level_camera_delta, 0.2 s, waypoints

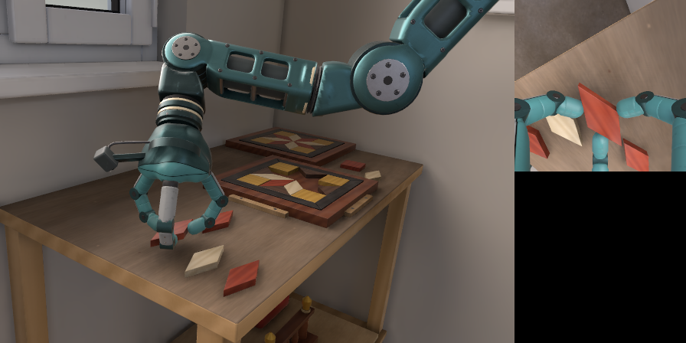R -92 287 569, 0 100 0, 1 0 100, 40, tips 0 -29 136, 25 14 136, -24 14 136. Base. Camera 308, 3 30 95, 100 -8 0

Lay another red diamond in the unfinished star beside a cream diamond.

R535486540500532500498t500500500i498499499m501499500 B500500500
